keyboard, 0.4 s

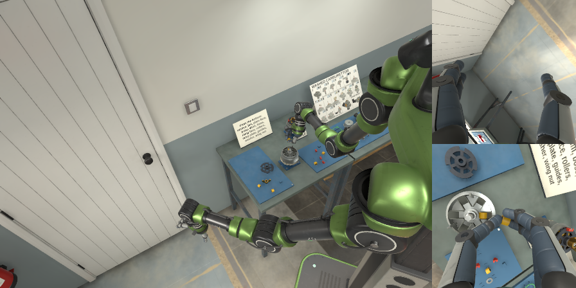R 274 1204 1164, -36 91 23, -10 -29 95, 4, tips 0 -11 145, 12 6 145, -12 13 146. L -296 1166 578, -43 88 20, 79 48 -38, 126, tips 0 75 145, 12 -74 147, -12 -74 147. Base. Camera 2184, -11 71 70, 99 15 0

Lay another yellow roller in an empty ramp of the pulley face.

R> a17 f16 s35 k4 e8 j1 x4 thumb 0 -1 0 middle 0 2 1
